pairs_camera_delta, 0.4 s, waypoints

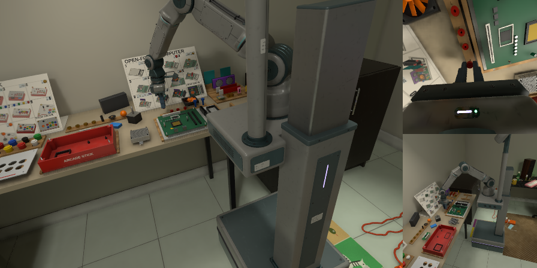R -196 -148 1203, 10 85 52, 12 50 -85, 14. Base. Camera 544, -11 -85 -52

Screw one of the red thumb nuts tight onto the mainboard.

position x=+6 y=+9 z=-53 rotation rx=-3.6 ry=-29.5 rz=-18.3 grip=-13
